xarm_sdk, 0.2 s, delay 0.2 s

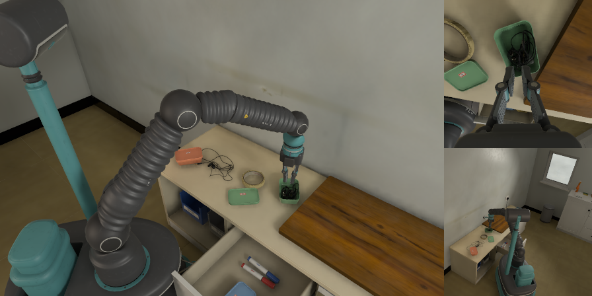R 636 228 494, 0 0 -100, 91 -42 0, 13. Camera 399 -596 1282, 0 79 -61, 100 -4 -4
arm.set_servo_cartesian([636.3, 228.4, 494.1, -179.9, 0.0, 65.0])
arm.set_gripper_position(111)

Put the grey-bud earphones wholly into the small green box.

arm.set_servo_cartesian([640.4, 231.5, 491.1, -179.8, 0.0, 67.0])
arm.set_gripper_position(279)
